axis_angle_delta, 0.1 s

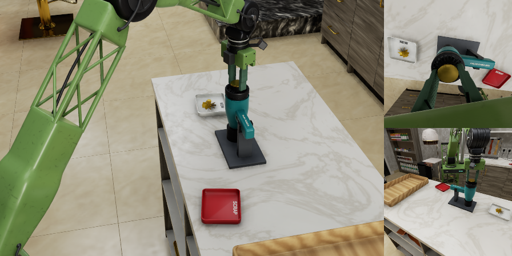R 940 64 210, 0 0 -100, -17 -99 0, 41. Base. Camera -140 -896 1057, 56 60 -57, 72 -69 -3

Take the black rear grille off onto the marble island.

position: 0.0 0.0 0.7; rotation: 0.02 0.01 -1.00 0.1; gripper: 3.2
base: 0.0 0.0 0.0
